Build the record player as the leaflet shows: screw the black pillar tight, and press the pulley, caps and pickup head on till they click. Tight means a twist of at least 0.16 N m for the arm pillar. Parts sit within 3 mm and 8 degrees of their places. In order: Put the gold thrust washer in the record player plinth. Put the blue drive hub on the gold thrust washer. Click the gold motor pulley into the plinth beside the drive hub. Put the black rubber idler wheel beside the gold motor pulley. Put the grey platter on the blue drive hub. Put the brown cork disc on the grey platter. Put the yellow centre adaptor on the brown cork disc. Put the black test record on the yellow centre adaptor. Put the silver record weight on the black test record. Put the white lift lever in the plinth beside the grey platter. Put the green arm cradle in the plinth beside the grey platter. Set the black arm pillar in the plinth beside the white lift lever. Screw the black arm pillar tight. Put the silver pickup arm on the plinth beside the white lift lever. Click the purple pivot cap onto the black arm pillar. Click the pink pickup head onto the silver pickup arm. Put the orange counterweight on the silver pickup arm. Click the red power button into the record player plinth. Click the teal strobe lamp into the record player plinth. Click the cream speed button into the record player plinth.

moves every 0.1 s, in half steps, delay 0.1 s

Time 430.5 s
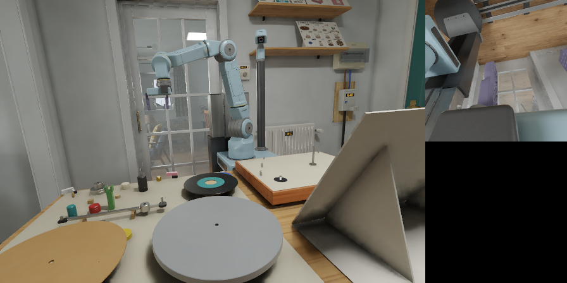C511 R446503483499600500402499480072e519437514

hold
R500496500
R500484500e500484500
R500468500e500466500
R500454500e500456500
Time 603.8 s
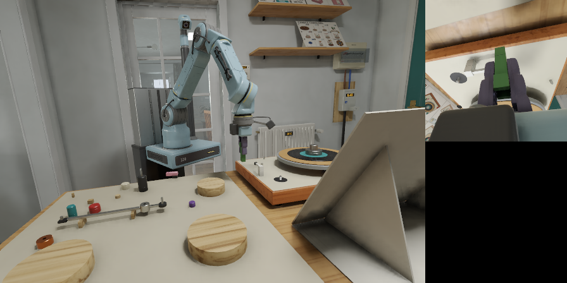C511 R527543414501600499478501598013e499436465

R562506524
R535518511
R515516505
hold
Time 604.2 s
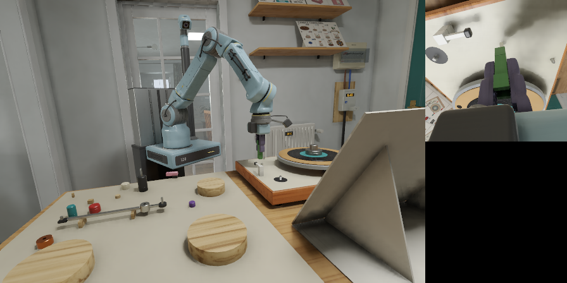C511 R541544419501600499479501598013e507440469

hold
hold
hold
R500504500
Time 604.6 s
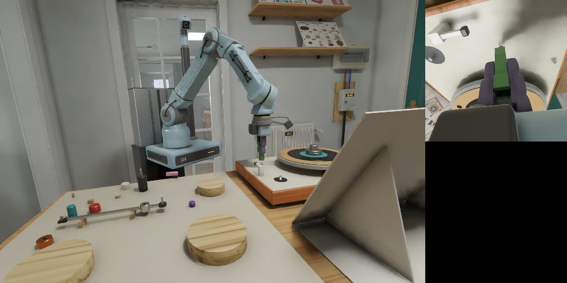C511 R542545419501600499478501598013e507440469

R502510499
R503512501
R503510501
R501512502
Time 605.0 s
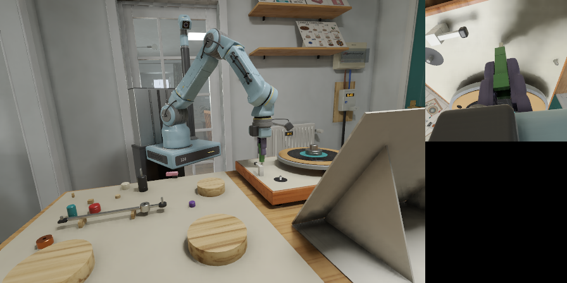C511 R542547419501600499478501598013e508441468

R500512500
R500510500
R500510500
R500512500
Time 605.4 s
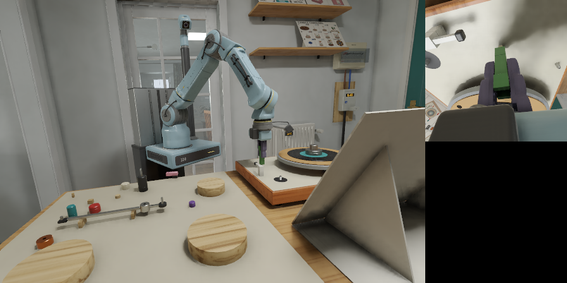C511 R542549419501600499478501598013e509442467

R500512500
R500510500
R500508500
hold
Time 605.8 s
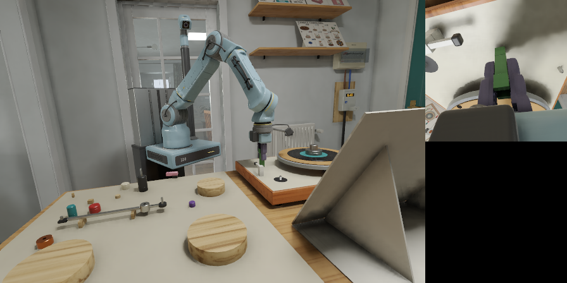C511 R543552419501600499478501598013e510444466

hold
R499500498500500500510
R499500498500500500509
R500500500
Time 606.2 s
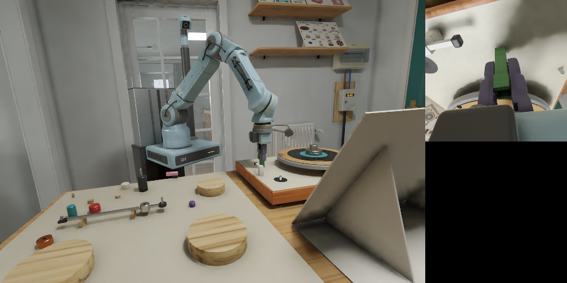C511 R542552419501600499478501598018e510444466

hold
hold
R499500498
R501498497
R501498497
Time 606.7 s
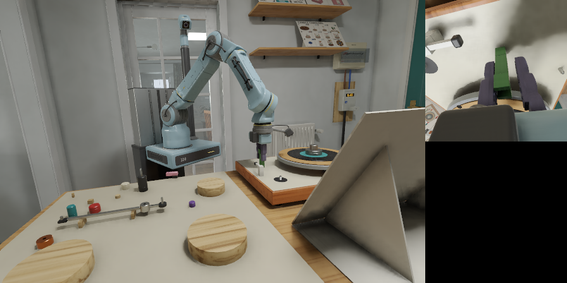C511 R542552419501600499478501598023e510444466

hold
hold
R500478500
R500452500e479476511
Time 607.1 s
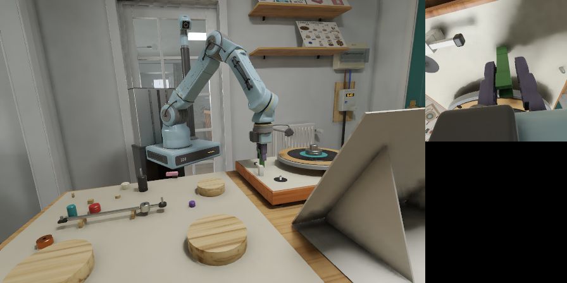C511 R543550419501600499478501598023e510443467

R500432500
R495428498500500500515
R468444496
R438472491500498500500
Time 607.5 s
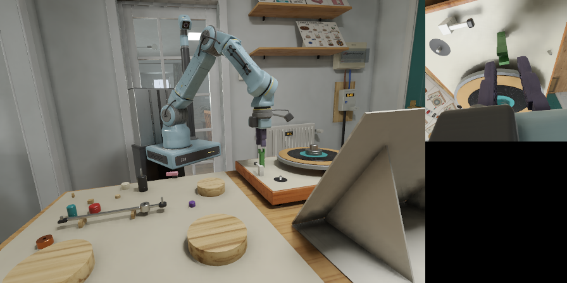C511 R540536418501600499478501598036e503435471

R414494486503496501500
R404506483501494502500
R398510484500494500500
R396512485500494500500
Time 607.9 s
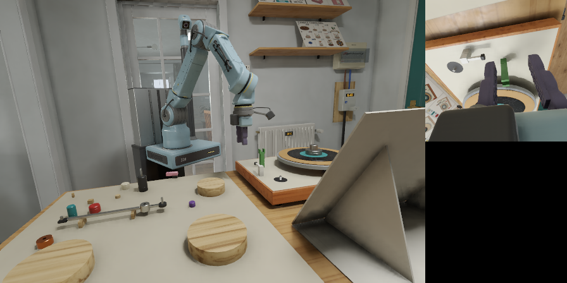C511 R520536415501600499474501597038e493431468

R395512483500494500500
R397512482500494500500
R395510483500494500500
R398510484501496502500
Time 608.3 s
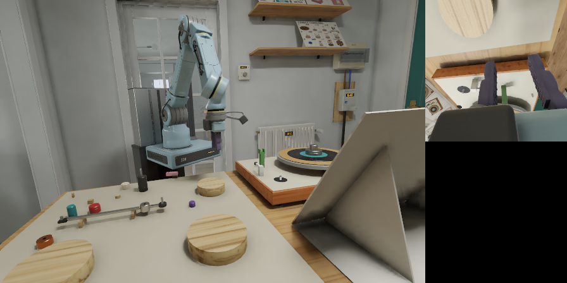C511 R497539412501600499470501595038e482428463

R399510486501496502500
R398512484500494500500
R396512485500494500500
R395512483500494500500
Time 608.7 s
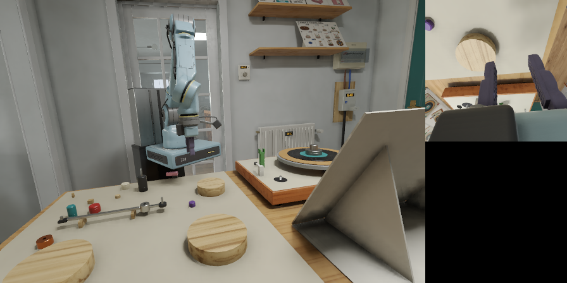C511 R477541409501600499466501594038e474427460

R398512484500494500500
R395512483500496500500
R400510483500496500500
R405510485499494503500
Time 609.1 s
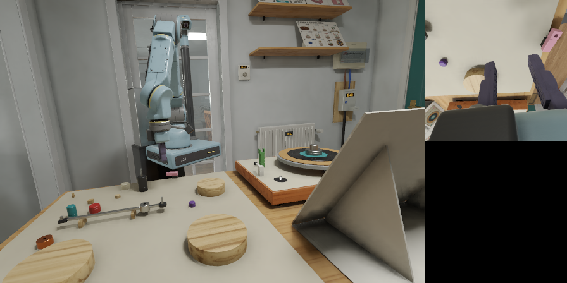C511 R452544405501600499462501593038e458429453

R417510489e449508482
R440508492500498500500e458506487
R467504494500498500500
R490500498
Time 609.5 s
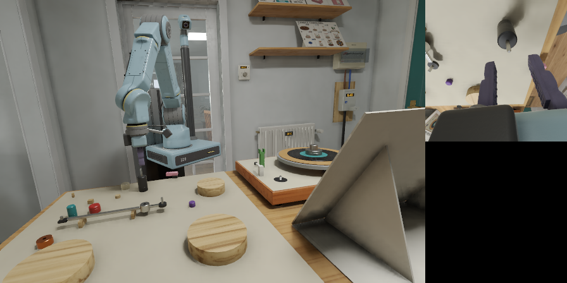C511 R439546403500600499460501591038e450430450

hold
hold
R502514499
R502528499
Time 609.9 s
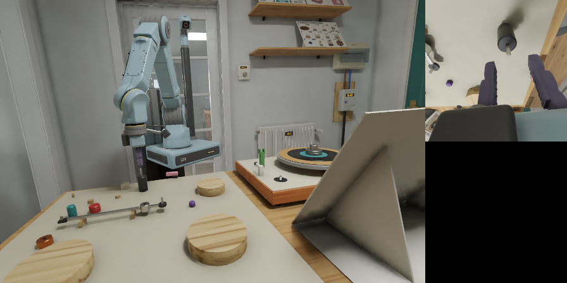C511 R439547403500600499459501591038e450431449

R499546498
R499558498
R500562500
R499552503
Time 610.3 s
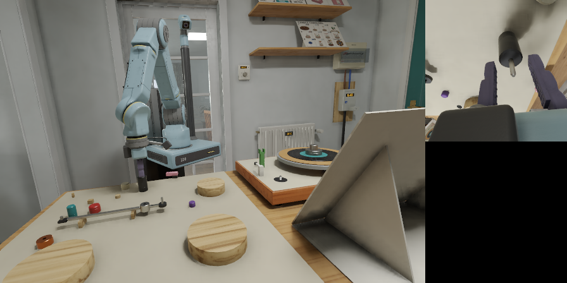C511 R439558402500600499459501591038e449437441

R500536504
R499520503
R499508503
R499502503
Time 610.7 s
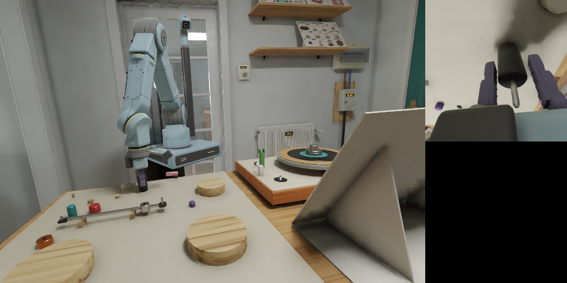C511 R439564403500600499459501591038e448441438

hold
R500500500500500500463
hold
hold
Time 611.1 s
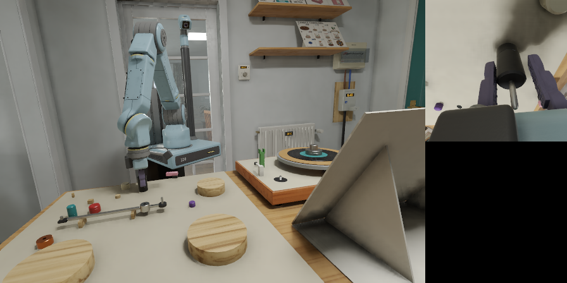C511 R439564403500600499460501591029e448441438

hold
hold
hold
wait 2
R500472500
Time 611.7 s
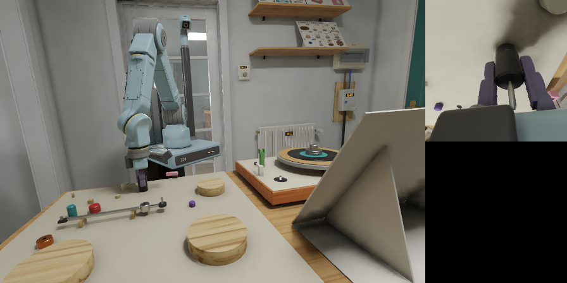C511 R439564403500600499459501591028e448441438

R506446498500498500500
R532444498500490500500
R564458493500480500500
R587474490500472500500
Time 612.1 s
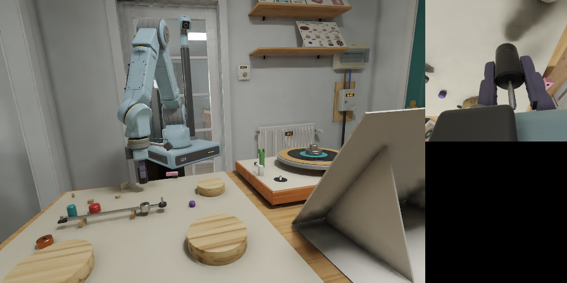C511 R443554403500600499455501589028e453434445

R598482490500466500500
R607486486500464500500
R605488487500466500500
R604488489500466500500
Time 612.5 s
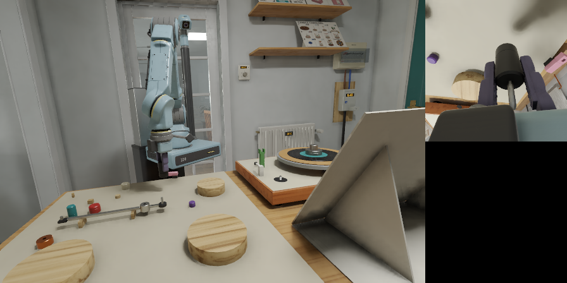C511 R465550400500600499434501575028e465434447

R606486490500466500500
R606488489500466500500
R608488488499464498500e537512500
R604488489499466498500e534514499
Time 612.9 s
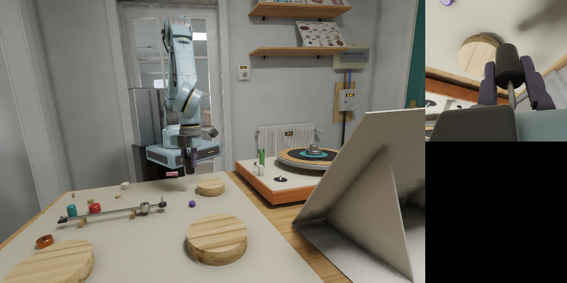C511 R488547398500600499417500555028e474436448

R601486488500466500500e540516498
R604486489500466500500e543520495
R606488489500466500500
R604488489500466500500
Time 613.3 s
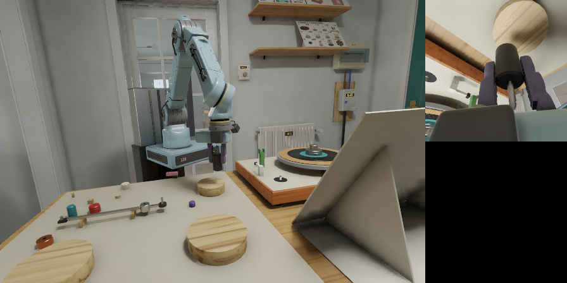C511 R510544395500600499405500532028e484440448

R606488489500466500500
R606490489499466498500
R604494489499466498500
R601504488500466500500
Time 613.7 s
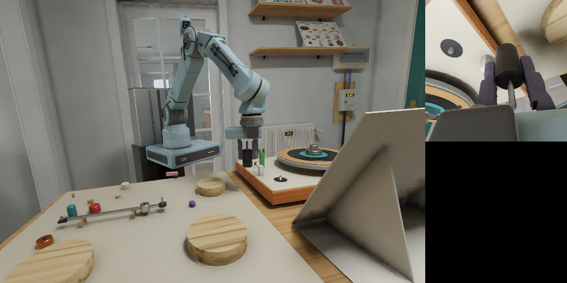C511 R533542393500600499400500507028e494447446

R595514489500468500500
R569524493499478498500
R540528497499488498500
R514518496
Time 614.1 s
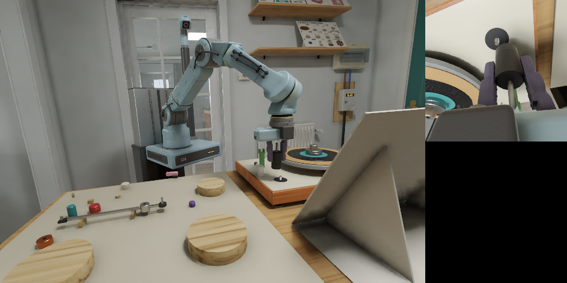C511 R551545391500600499401500487028e502458443

R502506499
R498500501500500500500
hold
hold
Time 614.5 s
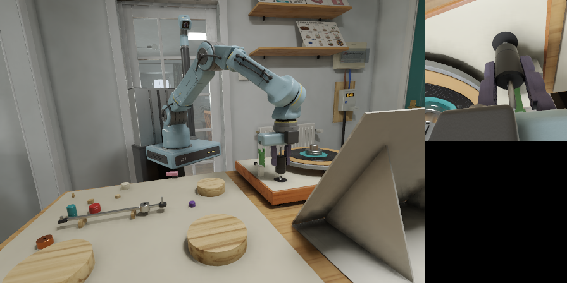C511 R552547390501600499401501486028e503458443

R500504500
R500510500
R501512502
R501512502
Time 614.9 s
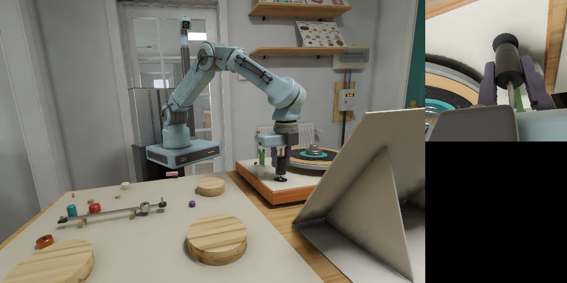C511 R552548390501600499401500486028e503459442

R500510500
R500510500
R500510500
R500508500
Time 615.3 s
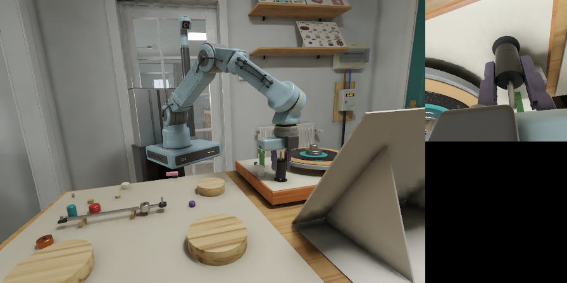C511 R552551391501600499401500486028e503460442

hold
R500500500
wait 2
R500500494500546500500
R499500487500592500500
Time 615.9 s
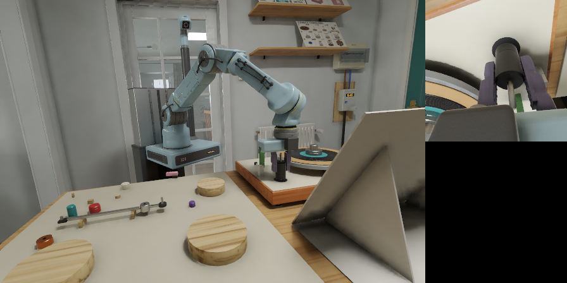C511 R552551391501600499401501490028e504461442

R496500486500608500500
R495500487500608500500
R491500489500608500500
R489500489500610500500e517506510
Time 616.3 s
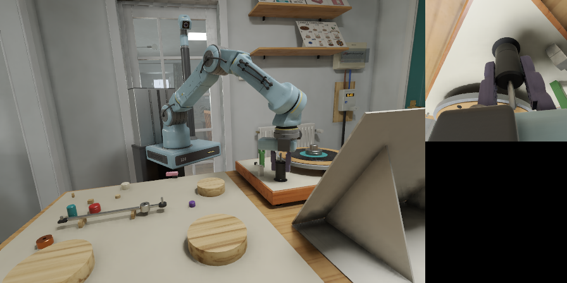C511 R551551388501600499424501565028e510462446

R488502492500610500500
R487502495500608500500
R486502497500606500500
R486502502500608500500
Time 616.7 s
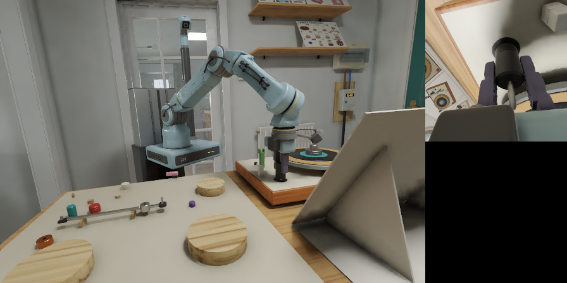C511 R549552387501600499487501599028e513463448

R486502504500610500500
R487502505500608500500
R489502509500608500500
R491502510500602500500
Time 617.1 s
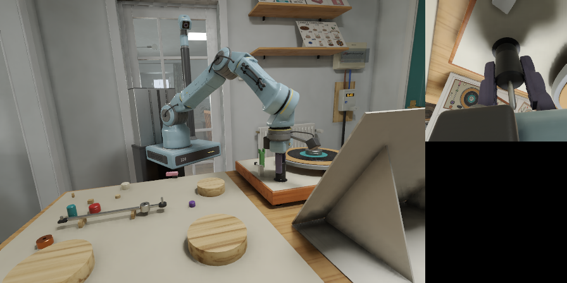C511 R546552388501600499571500570028e520464455

R496500506500562500500
R498500501500520500500
hold
R500500500500500500500
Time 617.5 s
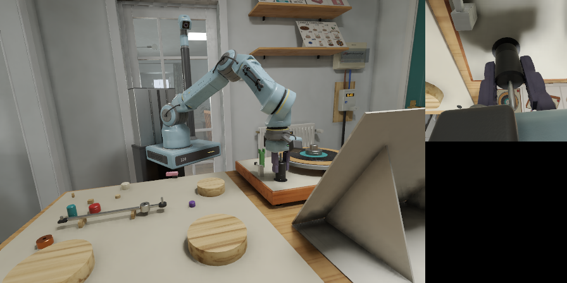C511 R545552389501600499592500538028e522465458

hold
R500502500500500500510
hold
hold
R500500500
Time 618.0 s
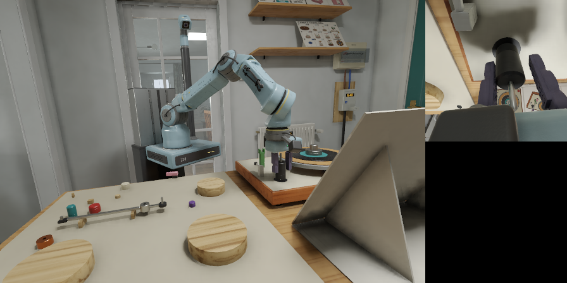C511 R545552389501600499592500538039e522465458

R499500498500492500500
R501500491500452500500
R502500484500408500500e467490466
R506498484502388499500
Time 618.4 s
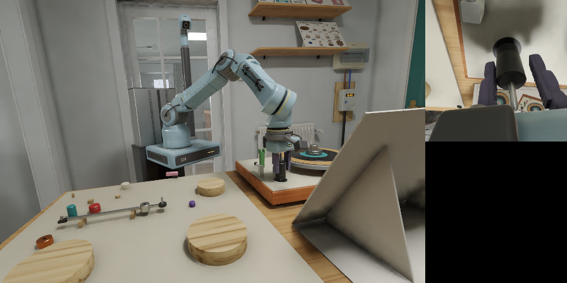C511 R545552387500600499573500568039e519464454

R512498488500386500500
R517500495500386500500
R519500499500384500500
R518500501500384500500
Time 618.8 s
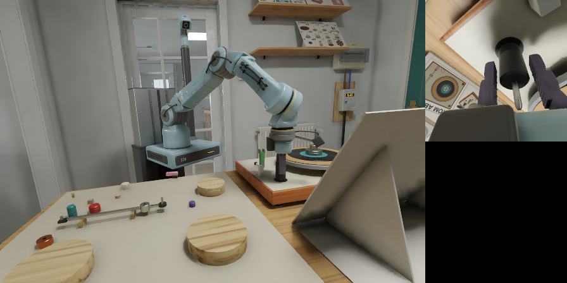C511 R548552385501600499506501600039e514463449

R519500505500386500500
R516500508500386500500
R514500512500386500500
R511500515500384500500
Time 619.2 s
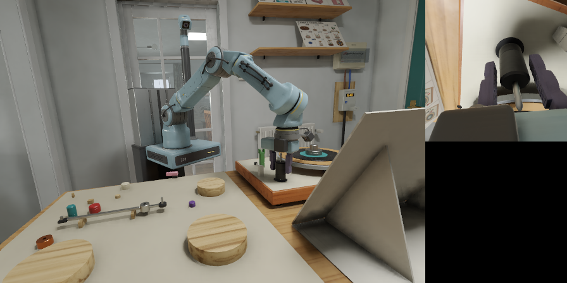C511 R552552387501600499420501560039e509463444

R507500517500386500500
R503500518500384500500
R500500520500386500500
R495500519500386500500
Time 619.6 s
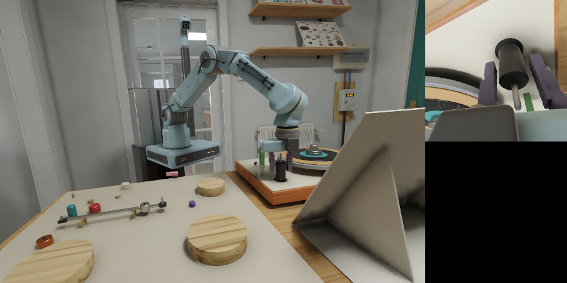C511 R553552391501600499402501478039e504461442

R492500516500384500500e466492480
R488498514500386500500
R485500511500388500500
R484500509500388500500
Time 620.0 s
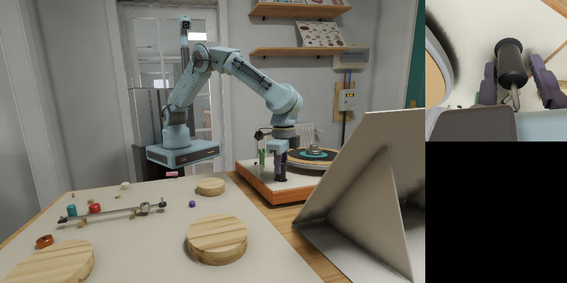C511 R551552394500600499455499411039e496459437

R483500505500390500500
R480500500500390500500
R481500497500390500500
R484500494500394500500
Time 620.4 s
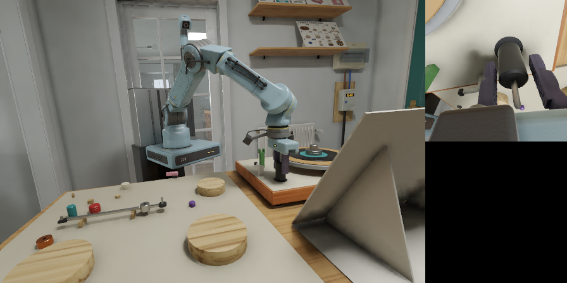C511 R547552394500600499525499403039e491459434

R487500490500394500500
R491500489500398500500e466520471
R494502485500400500500
R498500484502418499485
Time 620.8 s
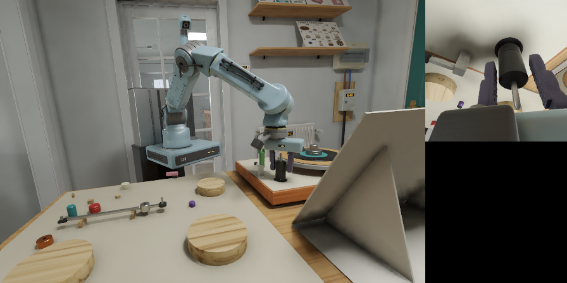C511 R544552392500600499591500459039e483463428

R501500493502454499500
R501500497500484500500
R500500500
hold
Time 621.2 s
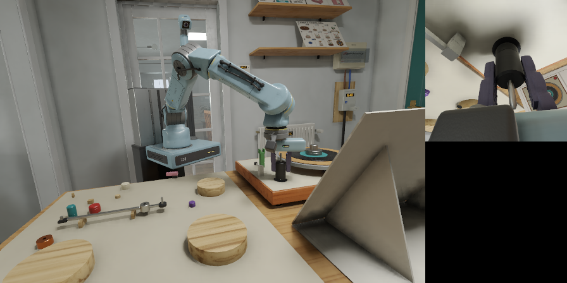C511 R545552391500600499598500479029e482464427

R498500501500502500492
hold
hold
R500500506500542500500e518484516
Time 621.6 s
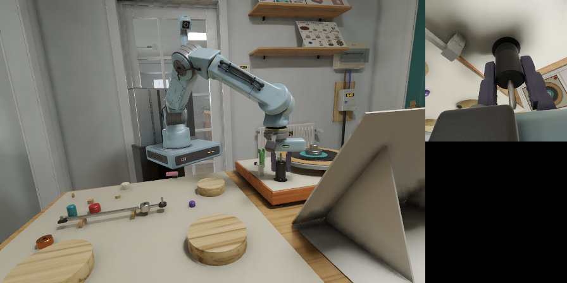C511 R545552391500600499598500479029e482464427

R504500509500584500500
R506500510500602500500
R508500510498606501500
R512500508498608501500
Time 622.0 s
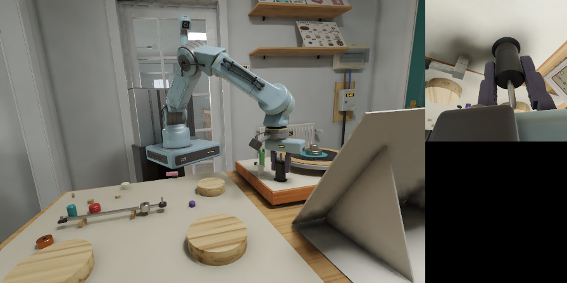C511 R546552393500600499562499421029e488460432

R513500505500610500500
R514500503500608500500
R514500498500608500500
R514500496500610500500
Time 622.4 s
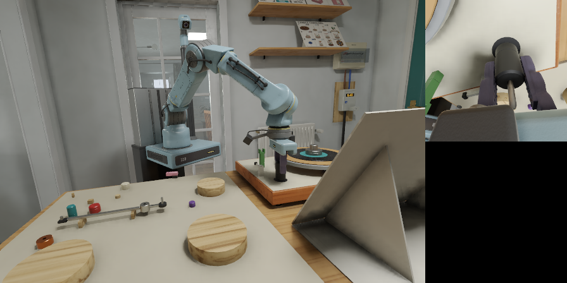C511 R548552394501600499493499400029e493459435

R514500492500612500500
R512500488500614500500
R510500487500616500500
R506500484500614500500
